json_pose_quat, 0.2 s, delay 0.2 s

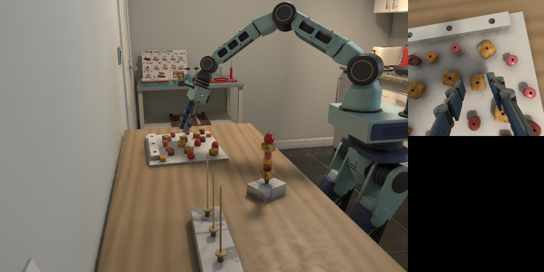R 660 -276 82, 40 7 -92, 17 -99 0, 44. Base. Camera 794 1160 504, -14 -94 -31, -99 15 -1
{"arm": {"position": [0.660, -0.276, 0.082], "rotation": [0.017, -0.975, -0.083, -0.205], "gripper": 0.044}, "base": [0.000, 0.000, 0.000]}

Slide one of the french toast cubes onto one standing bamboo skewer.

{"arm": {"position": [0.660, -0.276, 0.058], "rotation": [0.015, -0.976, -0.075, -0.205]}}
